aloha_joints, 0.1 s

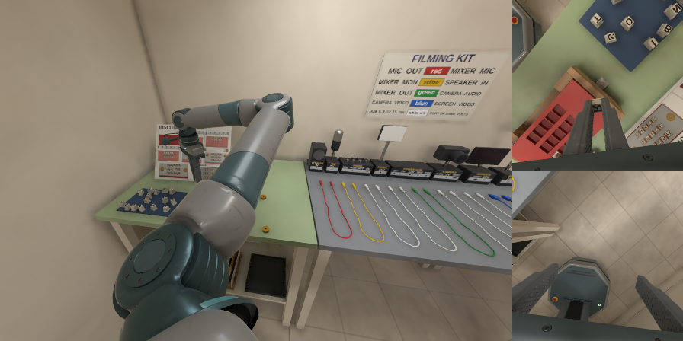R joints 117 29 -91 107 -63 95 -101, 514 -96 257, 0 0 -100, 0 -100 0, 128. L joints 110 31 85 103 75 81 58, 191 753 111, 0 0 -100, -22 98 0, 15. Torso joints 618. Base. Head 60 31. Camera 100 80 527, 43 74 -51, 86 -50 0
[1.918, 0.544, 1.481, 1.803, 1.303, 1.413, 1.021, 0.11, 2.049, 0.508, -1.580, 1.866, -1.107, 1.660, -1.764, 1.00, 0.618, 0.000, 0.000, 0.000, 1.045, 0.535]

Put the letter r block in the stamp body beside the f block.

[1.928, 0.382, 1.550, 1.848, 1.280, 1.372, 0.650, 0.00, 2.049, 0.508, -1.580, 1.866, -1.106, 1.659, -1.763, 1.00, 0.618, 0.000, 0.000, 0.000, 1.044, 0.535]
